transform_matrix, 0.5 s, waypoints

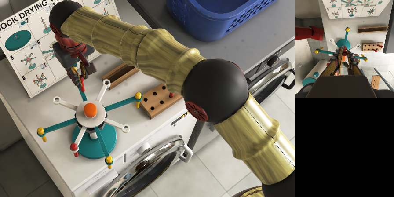R 717 -31 344, -2 -1 -100, -26 -97 1, 16. Base. Camera 253 344 1496, 22 -35 -91, -78 -62 5
matrix: 0.966 -0.258 -0.016 0.717 -0.258 -0.966 -0.006 -0.031 -0.013 0.010 -1.000 0.344; gripper: 0.016
base: 0.000 0.000 0.000

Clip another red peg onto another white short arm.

matrix: 0.966 -0.258 -0.006 0.767 -0.258 -0.966 0.000 0.033 -0.006 0.002 -1.000 0.321; gripper: 0.012
